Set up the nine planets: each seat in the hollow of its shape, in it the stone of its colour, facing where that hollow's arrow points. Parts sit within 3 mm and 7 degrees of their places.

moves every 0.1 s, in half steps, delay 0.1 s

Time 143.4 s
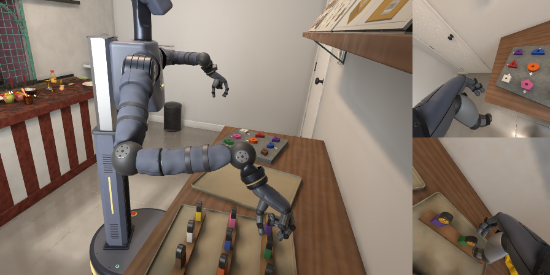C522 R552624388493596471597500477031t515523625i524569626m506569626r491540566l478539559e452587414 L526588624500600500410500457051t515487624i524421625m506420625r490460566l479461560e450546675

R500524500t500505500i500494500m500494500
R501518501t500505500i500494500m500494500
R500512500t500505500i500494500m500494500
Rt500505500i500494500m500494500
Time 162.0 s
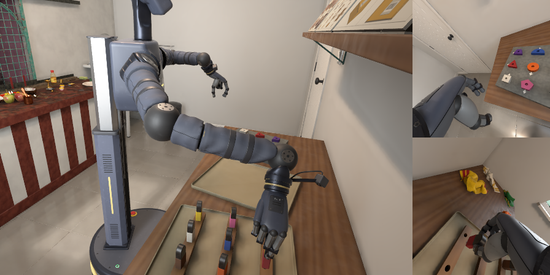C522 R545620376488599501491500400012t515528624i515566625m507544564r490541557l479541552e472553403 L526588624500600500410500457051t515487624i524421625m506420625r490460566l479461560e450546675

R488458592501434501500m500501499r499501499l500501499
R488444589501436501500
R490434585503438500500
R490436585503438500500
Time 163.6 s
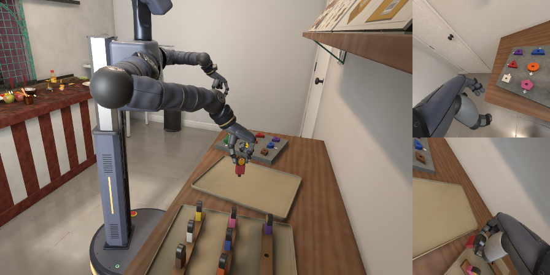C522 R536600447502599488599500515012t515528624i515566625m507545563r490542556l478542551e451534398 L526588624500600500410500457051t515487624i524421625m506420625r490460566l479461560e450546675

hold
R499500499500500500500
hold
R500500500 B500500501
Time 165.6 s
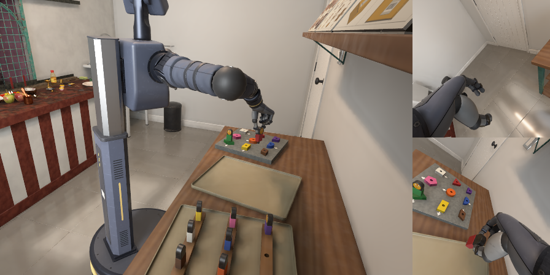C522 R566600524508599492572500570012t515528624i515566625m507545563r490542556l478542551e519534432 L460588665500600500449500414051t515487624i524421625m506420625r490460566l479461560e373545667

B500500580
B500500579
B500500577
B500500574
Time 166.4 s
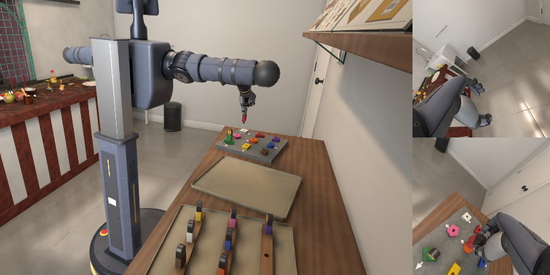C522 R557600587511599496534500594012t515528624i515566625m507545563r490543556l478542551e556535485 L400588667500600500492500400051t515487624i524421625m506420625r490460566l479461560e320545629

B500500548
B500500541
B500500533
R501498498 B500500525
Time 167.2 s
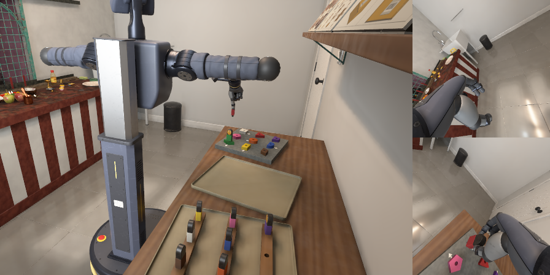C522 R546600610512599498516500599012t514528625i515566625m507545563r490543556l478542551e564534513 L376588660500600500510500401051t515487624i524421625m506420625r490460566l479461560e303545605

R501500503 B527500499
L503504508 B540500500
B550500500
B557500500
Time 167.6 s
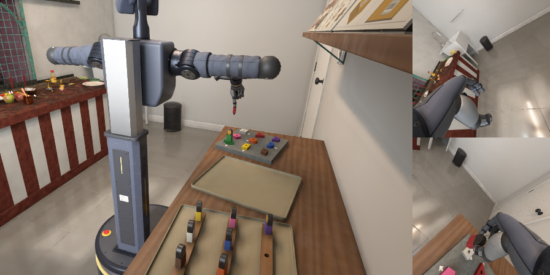C522 R550600626512599499516500599012t514528625i515566625m507545563r490543556l478542551e569534529 L381588676500600500510500401051t515487624i524421625m506420625r490460566l479461560e308546622

B559500499
B558500499
B555500500
B547500500
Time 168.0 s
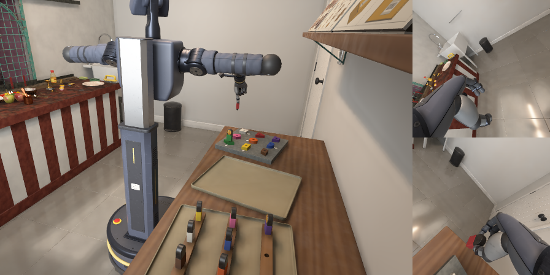C522 R558600651512599498516500599012t514528625i515566625m507545563r490543556l478542551e576534553 L389588701500600500510500401051t515487624i524421625m506420625r490460566l479461560e315546646

B536500500
Rt502516495 B523500500
B510500500
B502500495
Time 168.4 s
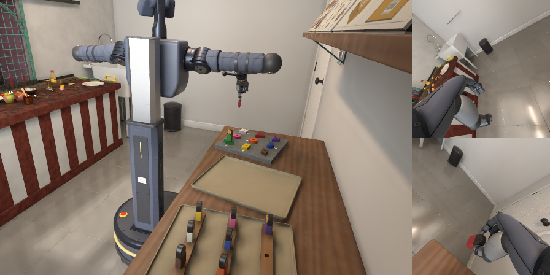C522 R561600662511599498516500599012t515528624i515566625m507545563r490543556l478542551e579534564 L392589712500600500510500401051t515487624i524421625m506420625r490460566l479461560e319546657

B499500486
B499500475
B500500466
R503500499 L504500502 B500500457
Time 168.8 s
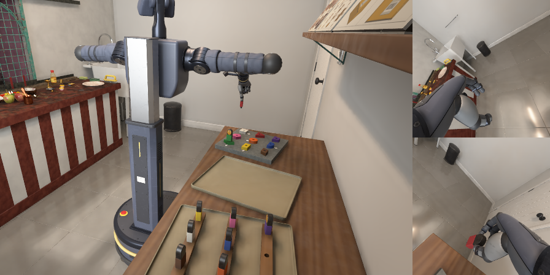C522 R566600653512599498523500597012t515528624i515566625m507545563r490543556l478542551e577534554 L400588714500600500503500400051t515487624i524421625m506420625r490460566l479461560e324546665

B500500449
L501498498 B500500441
R501500498 B500500435
L502500501 B500500430
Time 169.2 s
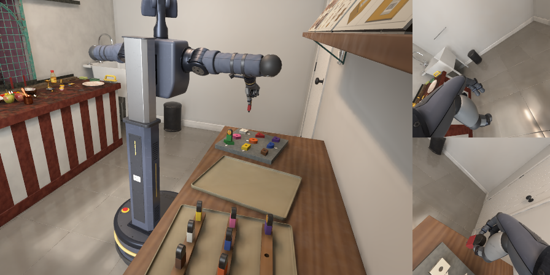C522 R574599633511599496537500593012t515528624i515566625m507545563r490543556l478542551e572534537 L420588719500600500488500401051t515487624i524421625m506420625r490460566l479461560e334546679

B500500427
B500500424
R498498498 B500500422
B500500421
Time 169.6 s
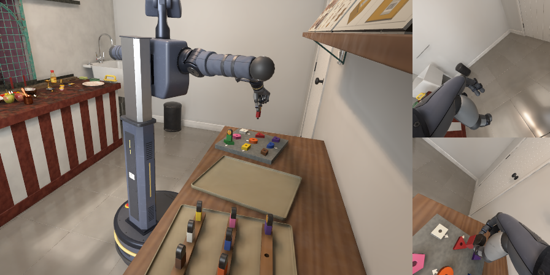C522 R582600597510599493560500580012t515528624i515566625m507545563r490543556l478542551e552534502 L455588720500600500463500407051t515487624i524421625m506420625r490460566l479461560e365546706

B500500422
R500500500 B500500424
L500500500 B500500428
B500500433
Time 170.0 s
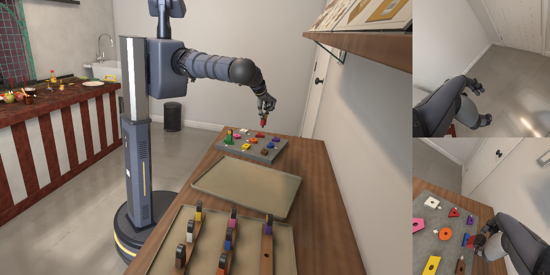C522 R580600564508599491577500564012t515528624i515566625m507545563r490543556l478542551e529533479 L486588713500600500443500418051t515487624i524421625m506420625r490460566l479461560e395546720

B500500439
L498500501 B500500446
B500500453
R501498502 L498500501 B500500462
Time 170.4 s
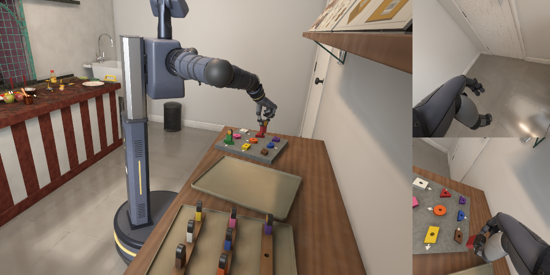C522 R574600540506599490586500550012t515528624i515566625m507545563r490543556l478542551e510533465 L506588703500600500429500429051t515487624i524421625m506420625r490460566l479461560e418546726

L498500501 B500500472
R499498503 B500500482
B500500491
R500500504 L496500502
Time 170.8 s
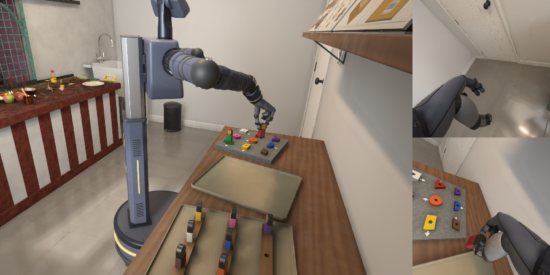C522 R571600532505599490589500545012t515528624i515566625m507545563r490543556l478542551e502534461 L513588699500600500425500434051t515487624i524421625m506420625r490460566l479461560e427546727

hold
hold
hold
E497499
E484499
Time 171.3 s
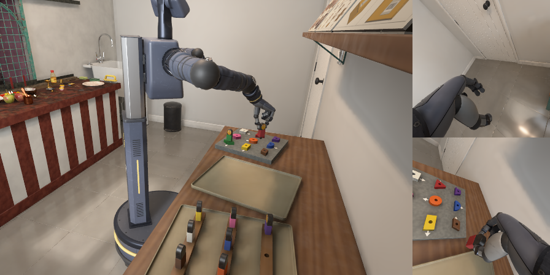C522 R571600533505599490589500545012t515528624i515566625m507545563r490543556l478542551e503534461 L513588699500600500425500434051t515487624i524421625m506420625r490460566l479461560e426546727

E460498
E431496
E402495
E377493
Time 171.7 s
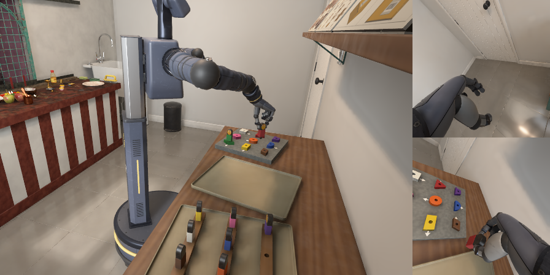C522 R571600533505599490589500545012t515528624i515566625m507545563r490543556l478542551e503534461 L513588699500600500425500434051t515487624i524421625m506420625r490460566l479461560e426546727

E357492
E343491
E337491
E338492
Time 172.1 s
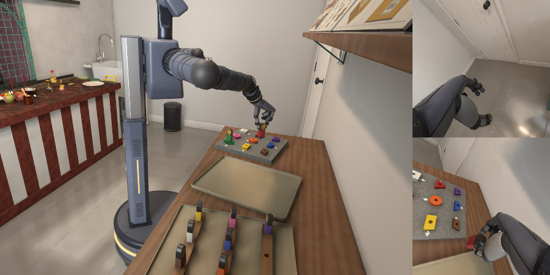C522 R571600533505599490589500545012t515528624i515566625m507545563r490543556l478542551e503534461 L513588699500600500425500434051t515487624i524421625m506420625r490460566l479461560e426546727

E346492
E362493
E383494
E410495
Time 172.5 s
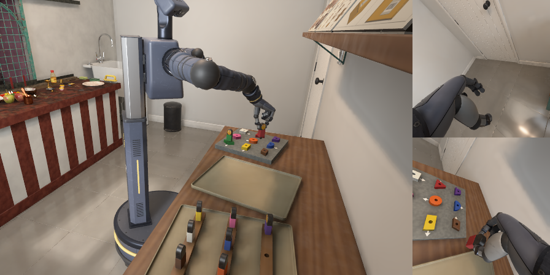C522 R571600533505599490589500545012t515528624i515566625m507545563r490543556l478542551e503534461 L513588699500600500425500434051t515487624i524421625m506420625r490460566l479461560e426546727

E441497
hold
hold
hold
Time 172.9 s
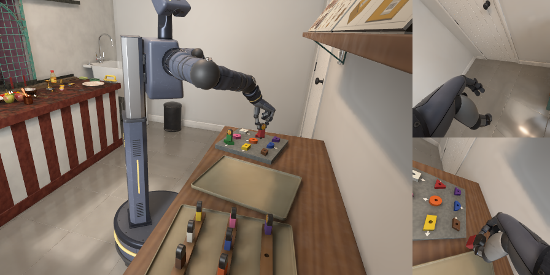C522 R571600533505599490589500545012t515528624i515566625m507545563r490543556l478542551e503534461 L513588699500600500425500434051t515487624i524421625m506420625r490460566l479461560e426546727

hold
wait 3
R502498509500492500500
R503498520500484500500
R507500538500470500500t503516495i503485496
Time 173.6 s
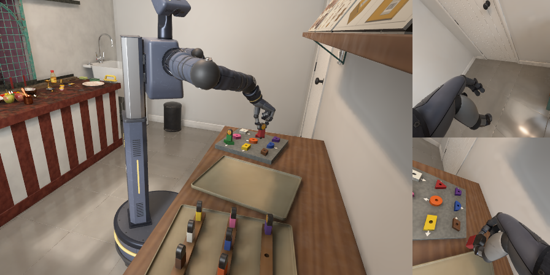C522 R571600534506599490587500548012t515528624i515566625m507545563r490543556l478542551e504535462 L513588699500600500425500434051t515487624i524421625m506420625r490460566l479461560e426546727

R510500554500456500500
R513500564500444500500
R515500570500438500500
R515498573500438500500
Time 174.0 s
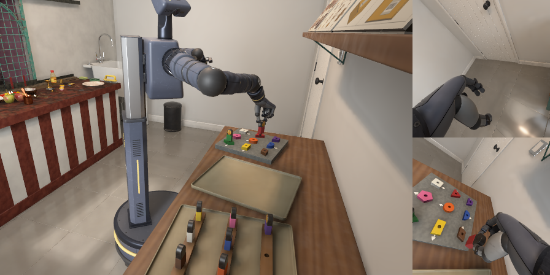C522 R574600547509599492565500576012t516529624i516566625m507545563r490543556l478542551e513544466 L513588699500600500425500434051t515487624i524421625m506420625r490460566l479461560e426546727

R513498574500438500500
R513500574502436499500 L500500500
R515504573502436499500
R516516574500436500500
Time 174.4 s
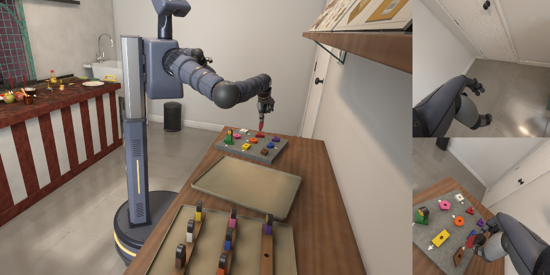C522 R577600563511599498522500598012t516529624i516566625m507545563r490543556l478542551e526556477 L513588699500600500425500434051t515487624i524421625m506420625r490460566l479461560e426546727

R516528574500436500500
R515540573500436497500e562538584
R515544573500436497500e558534592
R515534573500436500500
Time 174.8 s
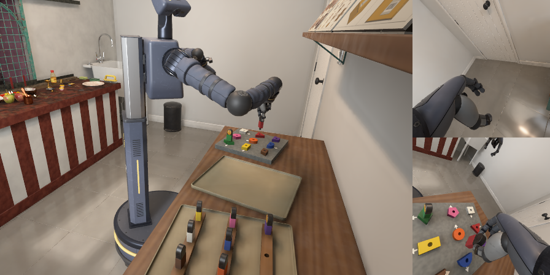C522 R581607580511599503473500596012t516529624i516566625m507545563r490543556l478542551e540566495 L513588699500600500425500434051t515487624i524421625m506420625r490460566l479461560e426546727

R513524574500438500500
R516516574500438497500
R515514570500440497500
R512512560500448500500
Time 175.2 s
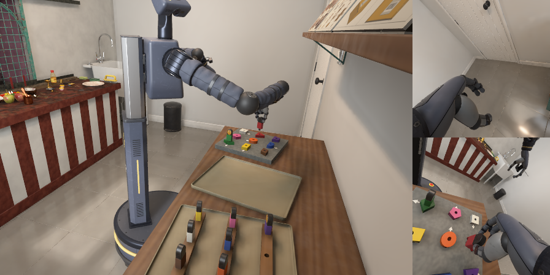C522 R583612594509599508436500577012t516529624i516566625m507545563r490543556l478542551e548569514 L513588699500600500425500434051t515487624i524421625m506420625r490460566l479461560e426546727

R511512545500458500500
R507514528499474498500
R503516513500488497500
R501514504
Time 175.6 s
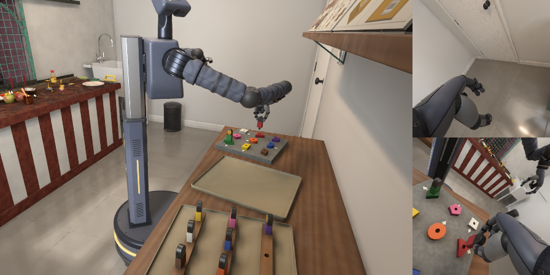C522 R586615605506599510415499553012t516529624i516566625m507545563r490543556l478542551e553568533 L513588699500600500425500434051t515487624i524421625m506420625r490460566l479461560e426546727

R500512500
R500506500
hold
hold
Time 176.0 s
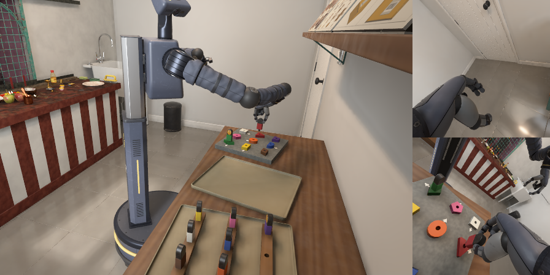C522 R586618606506599511414500551012t516529624i516566625m507545563r490543556l478542551e553569535 L513588699500600500425500434051t515487624i524421625m506420625r490460566l479461560e426546727

hold
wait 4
R503502500
R507504502
R507508505
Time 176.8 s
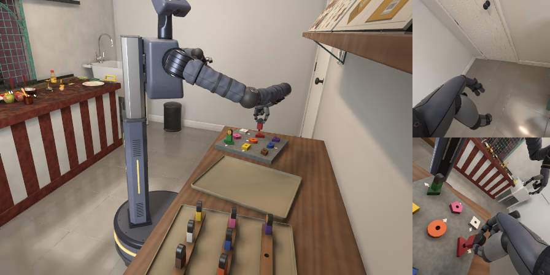C522 R586618606506599511414500551012t516529624i516566625m507545563r490543556l478542551e553568536 L513588699500600500425500434051t515487624i524421625m506420625r490460566l479461560e426546727

R507510505
R502514503
R503518500
R500516500
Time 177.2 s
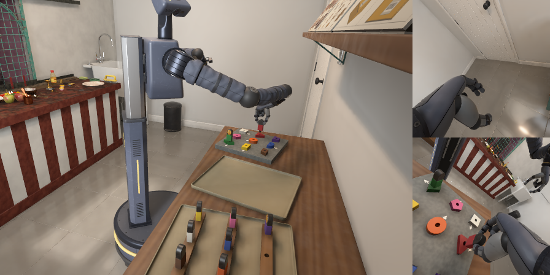C522 R587621607506599511414500551012t516529624i516566625m507545563r490543556l478542551e553569538 L513588699500600500425500434051t515487624i524421625m506420625r490460566l479461560e426546727

R500512500
R500512500
R498510501
R498508501500498500500
